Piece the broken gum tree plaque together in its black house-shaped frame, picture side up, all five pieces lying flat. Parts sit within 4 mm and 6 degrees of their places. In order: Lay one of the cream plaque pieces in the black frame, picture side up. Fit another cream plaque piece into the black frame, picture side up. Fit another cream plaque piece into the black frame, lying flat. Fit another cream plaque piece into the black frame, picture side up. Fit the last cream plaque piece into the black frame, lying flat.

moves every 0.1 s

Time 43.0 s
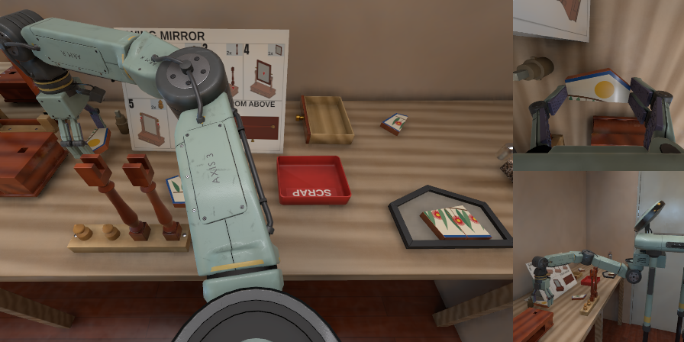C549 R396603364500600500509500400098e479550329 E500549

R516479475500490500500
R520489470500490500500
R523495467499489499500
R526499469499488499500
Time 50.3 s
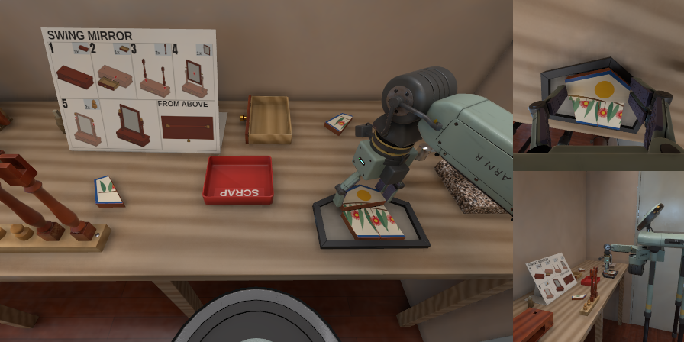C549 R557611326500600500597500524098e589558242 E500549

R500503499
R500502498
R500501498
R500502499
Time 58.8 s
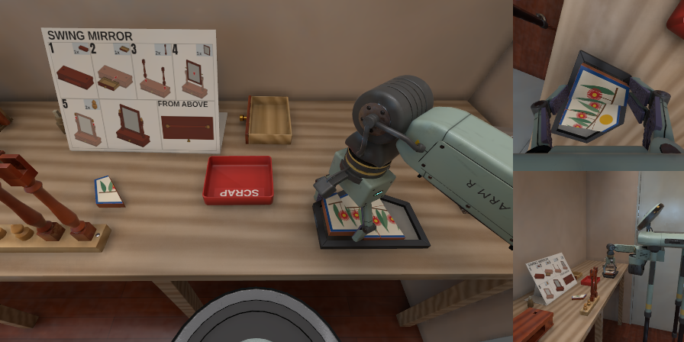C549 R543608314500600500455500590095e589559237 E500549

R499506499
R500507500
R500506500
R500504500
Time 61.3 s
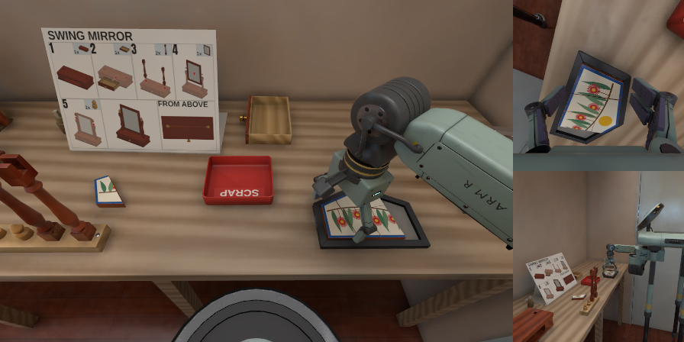C549 R541607314500600500456500590103e589559239 E500549

R467489514
R457496518
R451500521
R449500522e487480554
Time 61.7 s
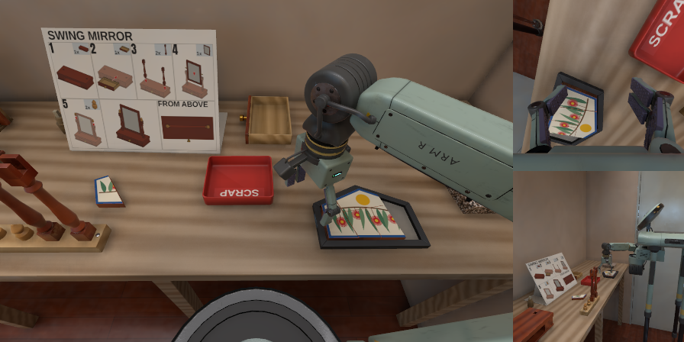C549 R525604321501600500456500590099e587551256 E500549

R448500522e482480556
R448500521e482493558
R447500520e480503561
R446501519500499501500
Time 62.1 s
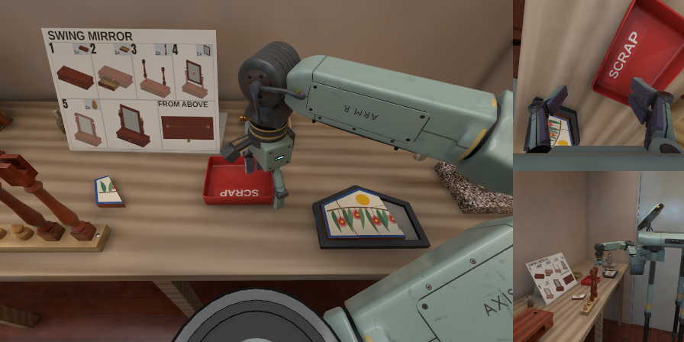C549 R503604330501600500456500590099e578547281 E500549

R447500517e471503555
R446500514e468507553
R444500512e463504550
R444500510
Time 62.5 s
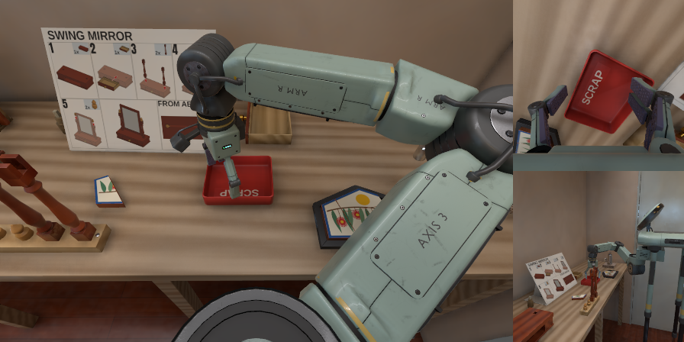C549 R480604336500600499455501589099e564548303 E500549

R443499507e457501541
R444500504e456509540
R444501501e454507535
R444500499
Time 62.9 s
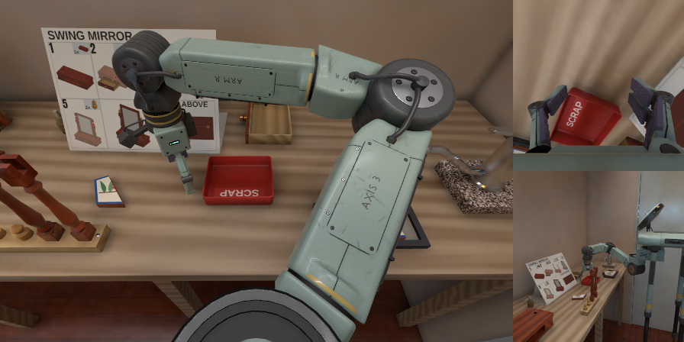C549 R457604337500600499455501589099e545549320 E500549

R443500497
R444499496
R444500495
R445500495
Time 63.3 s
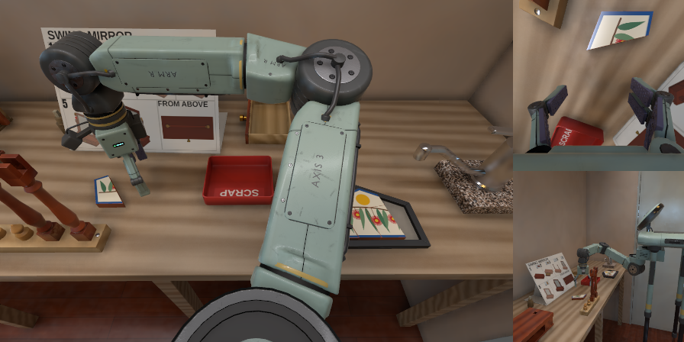C549 R433604335501600500455501589099e522547328 E500549

R447500495
R449500495
R458500496
R470500497
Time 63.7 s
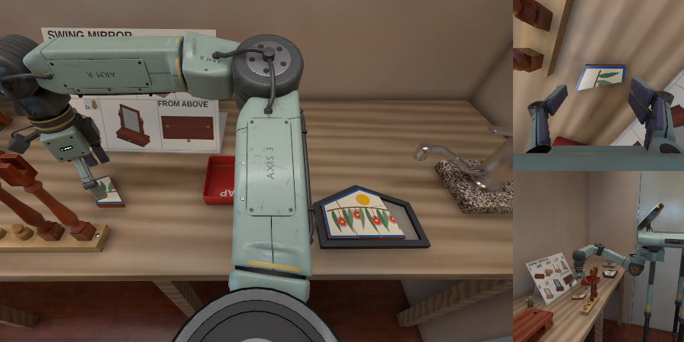C549 R412604333501600500455501589099e502547331 E500549

R485499499
hold
hold
hold
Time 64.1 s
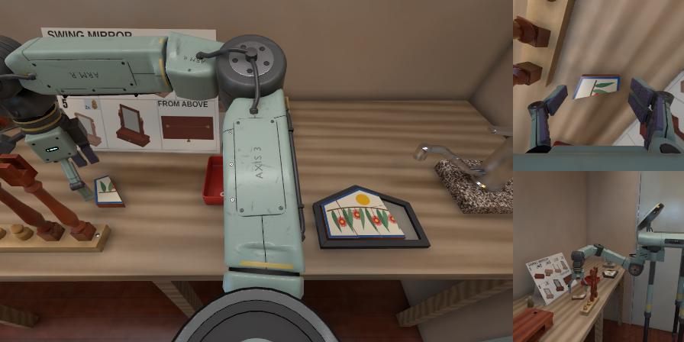C549 R408604333500600500455500589099e498547331 E500549

R500507500
R499515500
R500520500
R500520500
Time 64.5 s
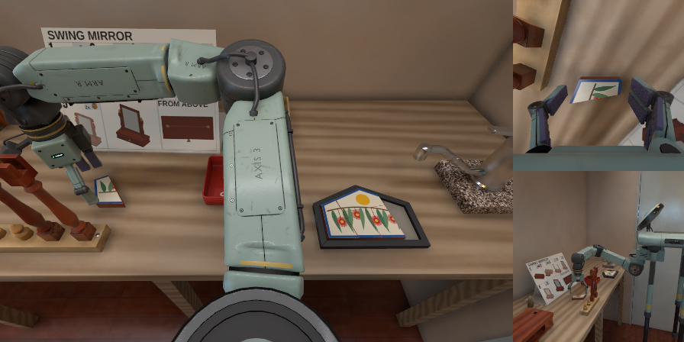C549 R408609333500600500455500589099e498549332 E500549

R500517500
R500514500500500500460
R500509500500500500460
R500505500500500500460
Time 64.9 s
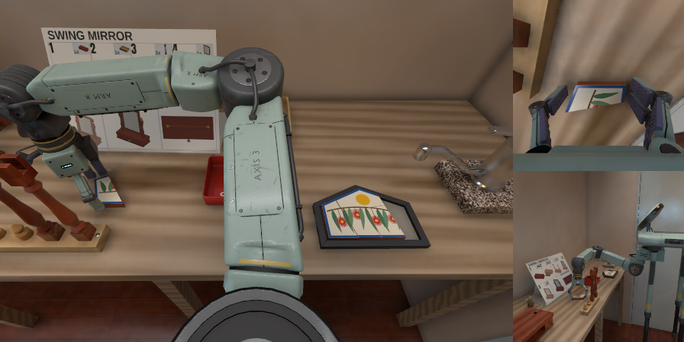C549 R408615333500600500455500589096e498552333 E500549

R500502500500500500460
R500501500500500500460
R500501500500500500490
R500501500500500500490
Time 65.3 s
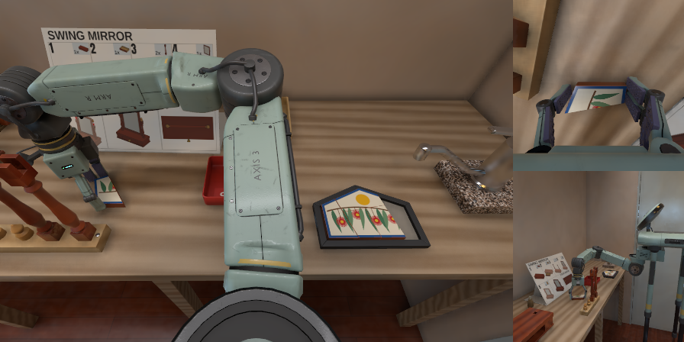C549 R408615333500600500455500589088e498552333 E500549

R500501500500500500490
hold
hold
R500488500500502500500
R502476500500505501500
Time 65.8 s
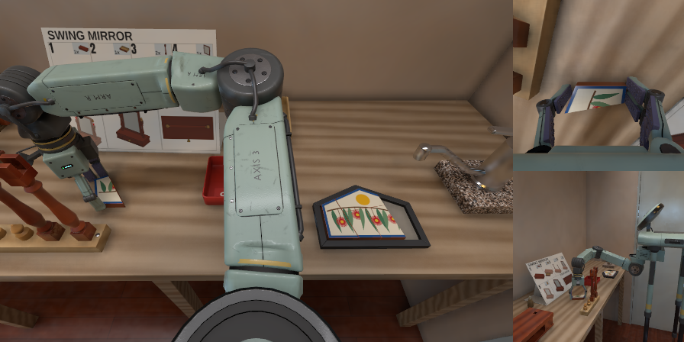C549 R408614333500600500456500590087e498551332 E500549

R507467499500509500500e508486495
R514466498500513500500e512494498
R522473497500514500500e521498499
R532483497500515500500
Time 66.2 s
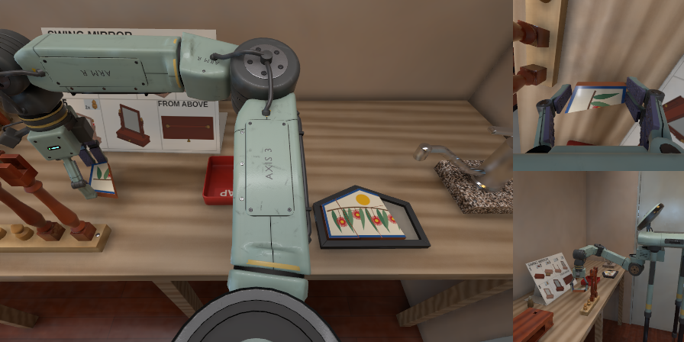C549 R414601332499600500471500596087e504548331 E500549

R541493496500516499500
R546498495500518499500
R550500494499519499500
R552500494499520500500e549511490
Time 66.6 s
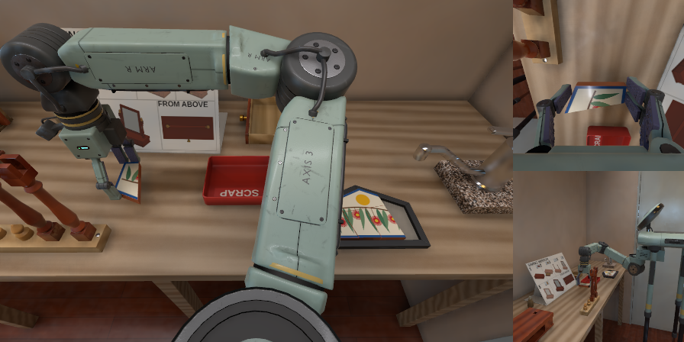C549 R432600330499600501496499600087e522545327 E500549

R552500495499520500500e550515488
R552500495500520499500e549508482
R553499494500520499500e548500475
R553500493499520499500
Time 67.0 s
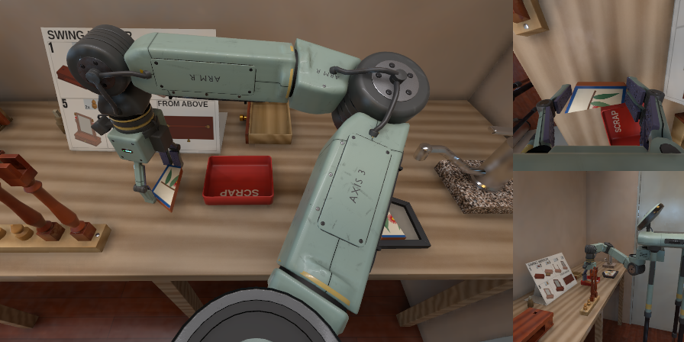C549 R454599328499600501525499597087e544549320 E500549

R552500495499519500500
R552500495499520499500
R552500494499520499500
R551500494500520499500
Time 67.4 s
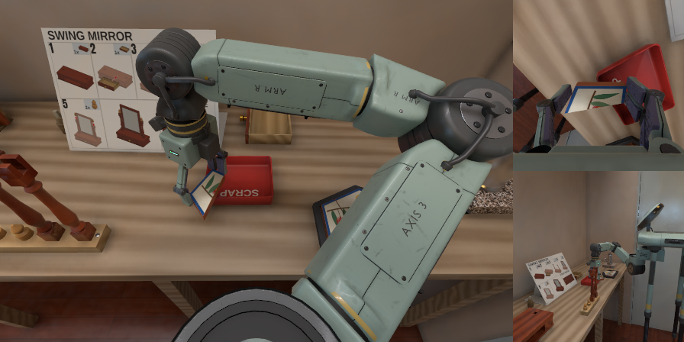C549 R476599326500600500551500586087e563550305 E500549

R552500495500520500500e537499451
R552499495500519500500e533498448
R552499494499519500500
R551500494499519499500
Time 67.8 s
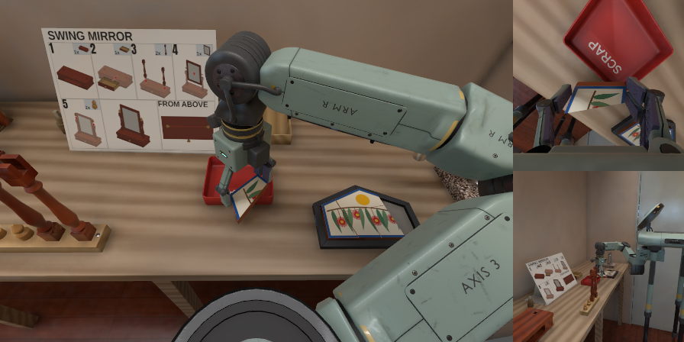C549 R497599324499600501573500568087e578551284 E500549

R552500495500520499500
R553500495500520499500
R552500495500520499500
R552500494499520499500
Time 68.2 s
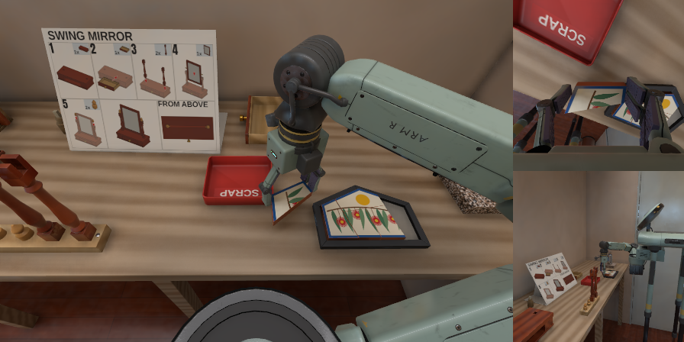C549 R519600322500600501590500544087e587554263 E500549

R552499494500520500500
R552499495500520500500e502497454
R553500495500520499500e497488454
R551500494500520499500e495490462
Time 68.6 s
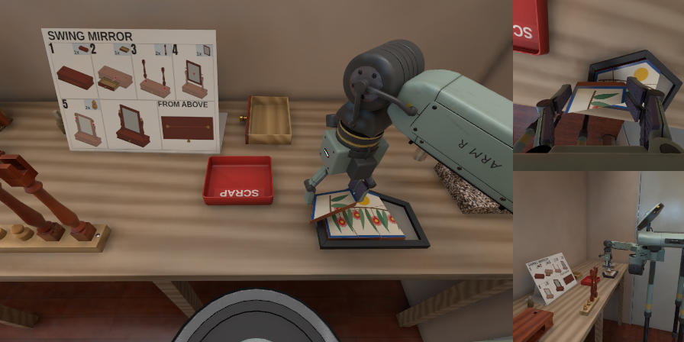C549 R541600320500600500599500516087e588554244 E500549

R551499494500520499500
R552499494500520500500
R553500495500520499500
R551501495500519499500
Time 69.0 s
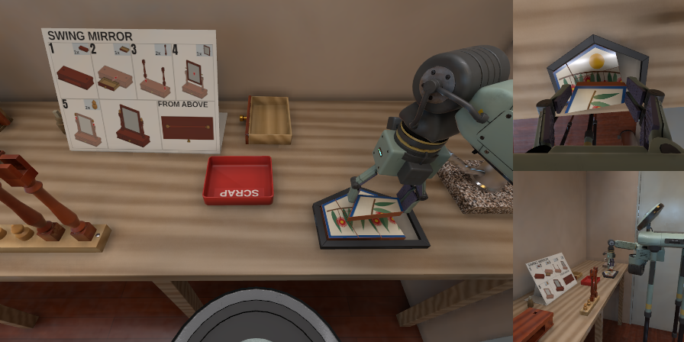C549 R563600318500600500599500487087e587554232 E500549

R548504495500518499500
R542508495500517500500
R529515497500514499500
R517520499500515499500
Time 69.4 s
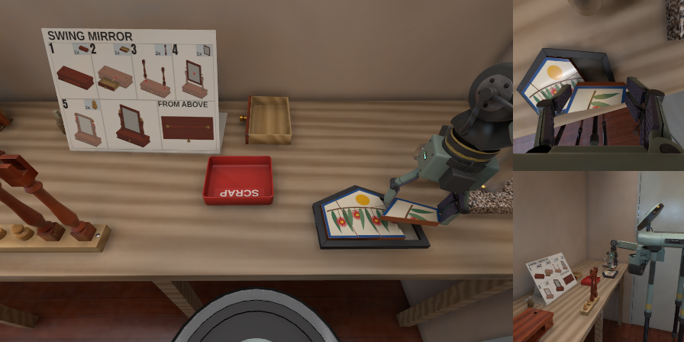C549 R580603316500600500593500464087e586556227 E500549

R507514500500527499500
R502505500500542500500
R500500500500550500500e496488500
R499499500500551500500e498493500
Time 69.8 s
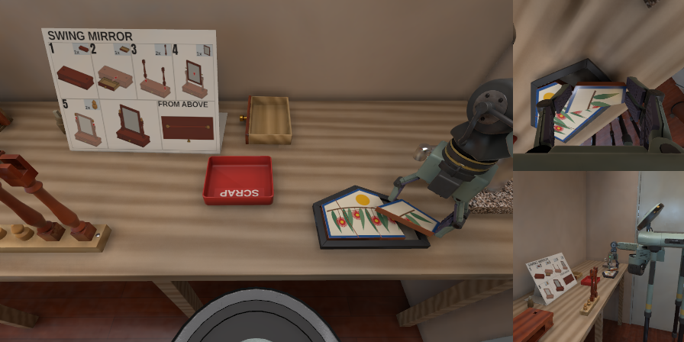C549 R582607316500600500563500422087e586554226 E500549

R499499500500549500500
R500499500500543500500
R500500500500530500500
R500500500500515500500
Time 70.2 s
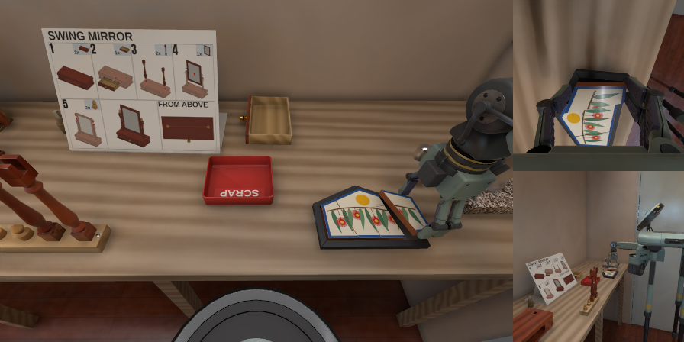C549 R582607316501600500508500400087e584550226 E500549

hold
R500499500500502500500
hold
hold
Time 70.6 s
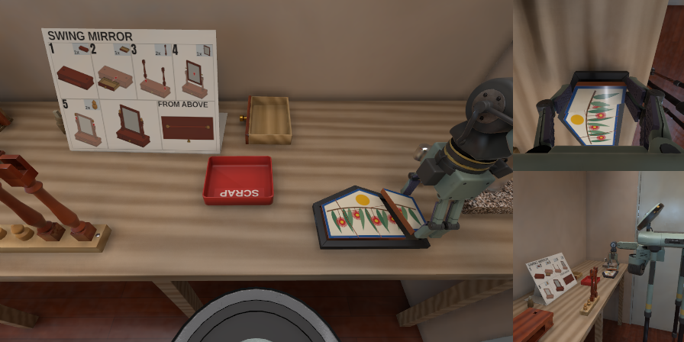C549 R582607316501600500502500400087e584549226 E500549

R499502501
R499505502500500501500
R499507501
R500507500
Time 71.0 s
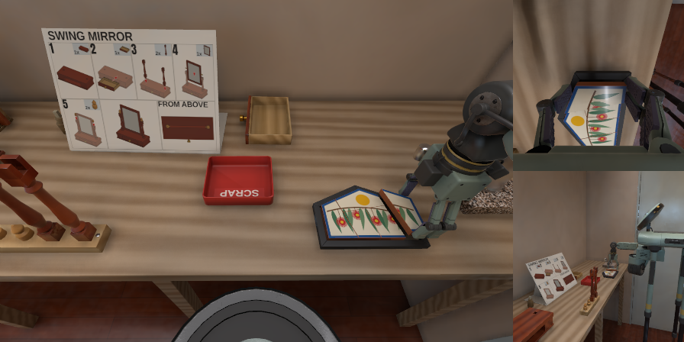C549 R582609316500600499502499400087e584550226 E500549

R500506500
R500504500
R498502500
R496501499
